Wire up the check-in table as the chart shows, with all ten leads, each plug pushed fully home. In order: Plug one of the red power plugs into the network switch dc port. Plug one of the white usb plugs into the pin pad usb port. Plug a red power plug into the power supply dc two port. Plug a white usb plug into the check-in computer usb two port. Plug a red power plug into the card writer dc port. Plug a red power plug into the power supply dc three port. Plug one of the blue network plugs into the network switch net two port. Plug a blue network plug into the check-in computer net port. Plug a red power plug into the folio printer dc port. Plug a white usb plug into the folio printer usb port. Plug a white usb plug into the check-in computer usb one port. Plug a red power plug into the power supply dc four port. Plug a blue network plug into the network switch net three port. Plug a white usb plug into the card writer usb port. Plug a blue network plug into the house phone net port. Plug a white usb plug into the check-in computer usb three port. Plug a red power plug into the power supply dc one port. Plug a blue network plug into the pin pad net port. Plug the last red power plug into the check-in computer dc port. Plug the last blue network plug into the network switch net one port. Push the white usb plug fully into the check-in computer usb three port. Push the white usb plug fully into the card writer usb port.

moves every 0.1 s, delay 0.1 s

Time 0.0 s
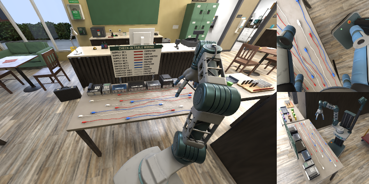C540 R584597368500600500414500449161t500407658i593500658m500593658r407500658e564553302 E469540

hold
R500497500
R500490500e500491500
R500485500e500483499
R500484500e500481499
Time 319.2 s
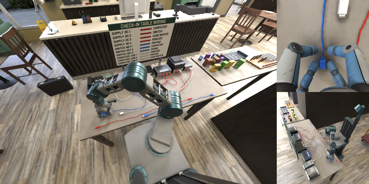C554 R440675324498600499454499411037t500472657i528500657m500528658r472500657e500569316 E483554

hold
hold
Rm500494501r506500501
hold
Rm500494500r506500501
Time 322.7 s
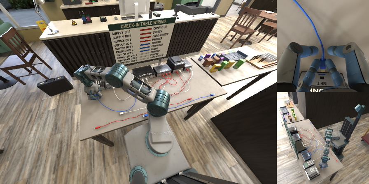C554 R411669364500600502411499545030t500472657i528500657m500521659r479500659e476584334 E483554

R495504514
R498503507
hold
hold
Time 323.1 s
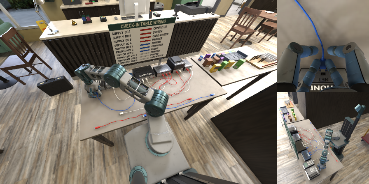C554 R411670366500600501411499545030t500472657i528500657m500521659r479500659e474586336 E483554

hold
R499500503
R497500506
R497500506
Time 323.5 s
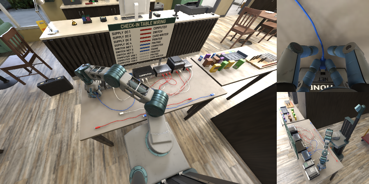C554 R410670368500600501411499545030t500472657i528500657m500521659r479500659e473586337 E483554

R498500505501500500500
R499499504502500501500
R499500503503500501500
R500500502504500501500e503501495
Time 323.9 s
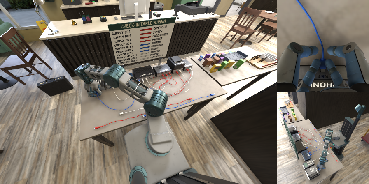C554 R409670369499600504411497545030t500472657i528500657m500521659r479500659e473587337 E483554

R500500501505500502500
hold
hold
hold
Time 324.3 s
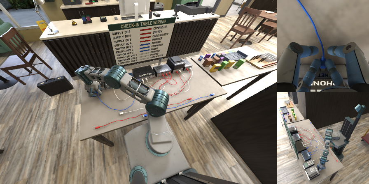C554 R409670370497600508411494545030t500472657i528500657m500521659r479500659e474586335 E483554

hold
R500500501t500507500i493500500m500496498r504500498
R499500502t500512500i488500500
Rt500512500i488500500
Rt500500498i498500498m500491496r509500496
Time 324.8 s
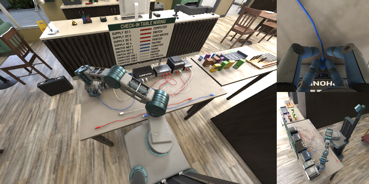C554 R409670370497600508411494545021t500482658i519500658m500522659r479500659e474587335 E483554

R500500503t500503495i491500493m500480490r520500490
Rt500510492i482500487m500469483r531500483
R499500503t500516490i475500482m500462475r538500475
R499500503i482500487
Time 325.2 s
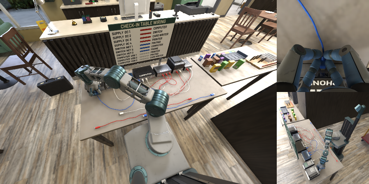C554 R409670370497600508411494545013t500489651i507500649m500520658r481500658e474587336 E483554

R499500503t500510494i485500490m500461474r538500474
R500500503t500509495i486500491
R500500503501500500500
R499500504502500500500t500507496i489500493m500464477r535500477
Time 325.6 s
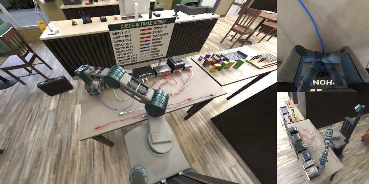C554 R409670371497600508411494545012t500489651i506500649m500520658r481500658e473587336 E483554

R498500506502500501500t500501500i497500499m500472485r528500485
R498500507502500501500t500495503i506500503m500481491r519500491
R498500509502500501500t500503499i495500497m500470484r529500484
R497500509503501501500t500511493i485500489m500461474r539500474
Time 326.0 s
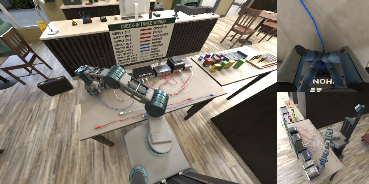C554 R408671372497599510411493544016t500486653i509500650m500520659r480500659e473587336 E483554

hold
Rt500510494m500461474
R500500502502500502500t500510495i487500492
R501500498t500510494
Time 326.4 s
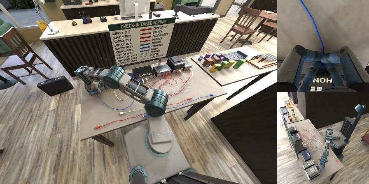C554 R408671373497599512411492545012t500488651i505500648m500519659r481500659e473587335 E483554

R501499497502500501500t500505498i494500497m500468481r532500481
R501499498t500499501i502500501m500476488r524500488
Rt500493503i511500505m500485493r515500493
Rt500492504i514500506m500490496r511500496
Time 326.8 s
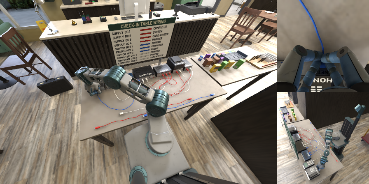C554 R409671372495599514411490544015t500487653i507500650m500520659r480500659e474586334 E483554

Rt500502499i501500500m500477489r523500489
Rt500513493i483500490m500465479r535500479
Rt500518489i475500483m500459472r541500472
Rt500512492i481500487
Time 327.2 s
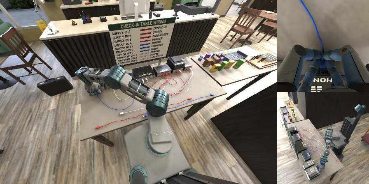C554 R409671372495599514411489544012t500489651i507500649m500520659r481500659e474586333 E483554

Rt500506497i490500494m500465478r535500478
Rt500502499i495500497m500471482r529500482
R501500498t500492503i508500503m500487492r512500492
R501500497502500501500t500483505i520500507m500504497r496500497
R501500497503500501500t500483505i521500507m500508498r492500498
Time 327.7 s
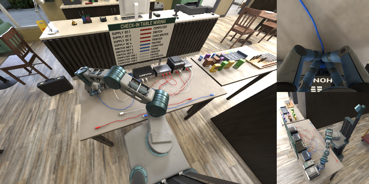C554 R409671372495599515411489544022t500481654i514500652m500522658r479500658e475586333 E483554

R501498496503500501500m500508499r492500499
R501497497503500501500t500496501m500506499
R502493495m500502500r498500500
R504487491t500501500i501500501
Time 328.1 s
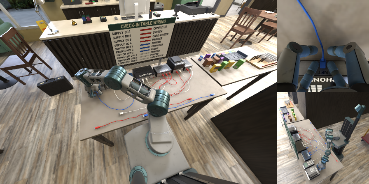C554 R409669370494598519411486544040t500470657i529500657m500529657r471500657e476584331 E483554

R510486484m500499500
R519489477i499500500m500499500
R529494473499492499500i499500500
R536498472497481499500t500501500
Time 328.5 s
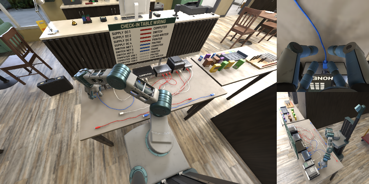C554 R419665360493598518408486536038t500471657i529500657m500528657r471500657e484576326 E483554

R540500473496475498500e542482493
R541499475496472497500
R541499476497471497500
R542499477497471497500
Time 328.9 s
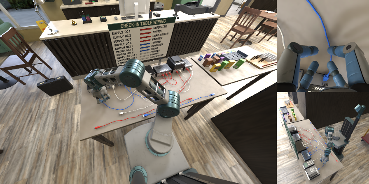C554 R433664350490599511401490503037t500472657i528500657m500528657r471500657e501568323 E483554

R542500478497472497500
R541500478497472496500
R541500478497472495500
R540499478498472495500
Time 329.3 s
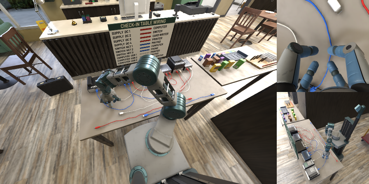C554 R451664340492600504408494462037t500472657i528500657m500528657r471500657e515561319 E483554

R540499479498471496500
R539499478498471496500
R537500479499473496500
R534500480500476496500
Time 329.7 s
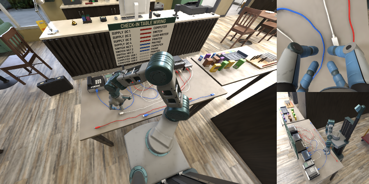C554 R468664331496600500431497428037t500472657i528500657m500528657r471500657e526555314 E483554

R528500484500480496500
R521499488500485497500
R513500493500491498500
hold
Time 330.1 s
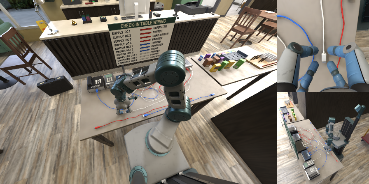C554 R477664325499600500449500414037t500472657i528500657m500528657r471500657e532553311 E483554

hold
hold
R497509500
R494519499500500501500e488509500
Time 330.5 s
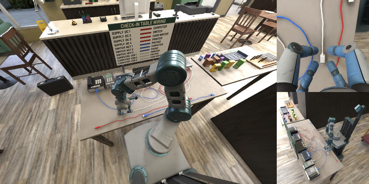C554 R477665325500600500449500414037t500472657i528500657m500528657r471500657e530553311 E483554

R494522499
R497519499500501501500
R498514500
R499510500
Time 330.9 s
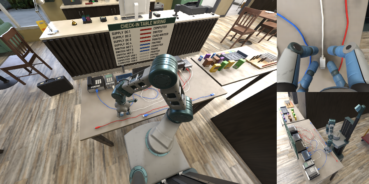C554 R475674325499600500449499414037t500472657i528500657m500528657r471500657e525557312 E483554

R500505500
hold
hold
hold
Rm500494501r506500501
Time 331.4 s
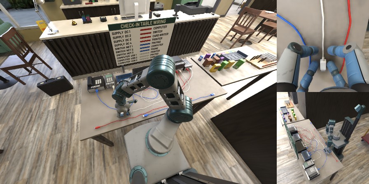C554 R475675325499600500449499414037t500472657i528500657m500528657r472500657e524558312 E483554

hold
Rm500494501r506500501
Rm500493499r507500499
Rm500493499r508500499
Rm500493499r508500498
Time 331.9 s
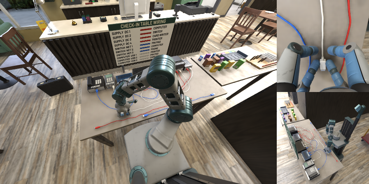C554 R475675325498600500449499414031t500472657i528500657m500522659r478500659e524558312 E483554

Rm500492499r509500498
Rm500491498r511500496
Rm500488496r512500495
Rm500487494r513500494
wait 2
R501497500
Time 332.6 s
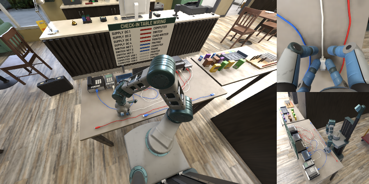C554 R475675325499600500449499414030t500472657i528500657m500521659r479500659e524558312 E483554

R501492500
R500485500
R500480501500502500500
R502476503499505500500
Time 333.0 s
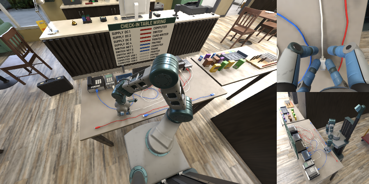C554 R475669325498600500448499415030t500472657i528500657m500521659r479500659e528555311 E483554

R505472505499509500500
R507467507500512500500
R509464508500513500500
R513462513500515500500
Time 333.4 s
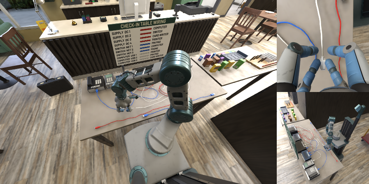C554 R478656328498600500435498424030t500472657i528500657m500521659r479500659e537551309 E483554

R518462519500516500500
R526469528500518499500
R534479537500520499500
R538491543500521500500
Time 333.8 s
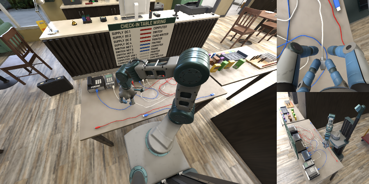C554 R491642342498600501415498447030t500472657i528500657m500521659r479500659e549549307 E483554

R540500545500522500500
R541504546500522499500
R541505547500522499500
R541506547500522500500
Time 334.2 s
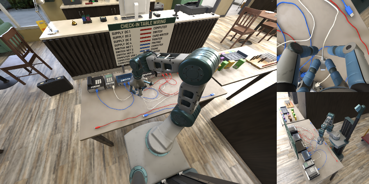C554 R506643359498600500404498473030t500472657i528500657m500521659r479500659e553549310 E483554

R541508546501522500500e506509516
R540512545501521499500
R539518543501521499500
R535525543501522500500
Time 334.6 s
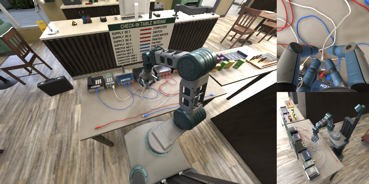C554 R526650380499600501400499509030t500472657i528500657m500521659r479500659e555553319 E483554

R533529541501521500500
R530531536501520500500
R525530532501518500500
R518527529501516500500
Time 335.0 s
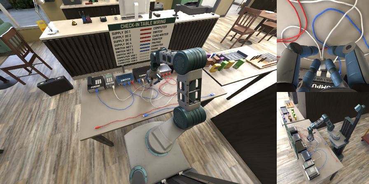C554 R538662395499600501407499537030t500472657i528500657m500521659r479500659e556561333 E483554

R510523527501513499500
R501517525501508499500
R494511523501504500500
R493507518
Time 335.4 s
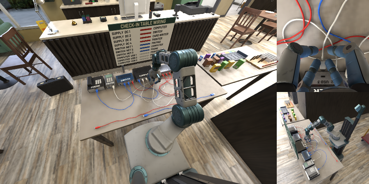C554 R539669404499600501412499547030t500472657i528500657m500521659r479500659e554567343 E483554

R494504514
R497502508
R499501502
hold
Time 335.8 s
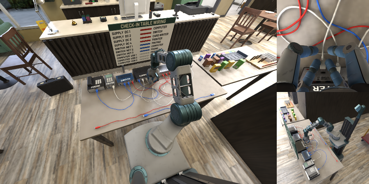C554 R537670408499600501412499547030t500472657i528500657m500521659r479500659e553569346 E483554

hold
R499500503
R498500506
R497500507
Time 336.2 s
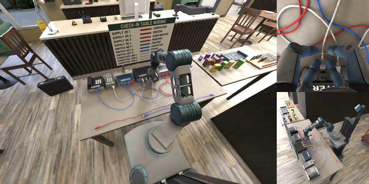C554 R537670410499600502412499547030t500472657i528500657m500521659r479500659e552570347 E483554

R497500505
R499500503502500500500
R500500503503500501500
R500500502505500502500
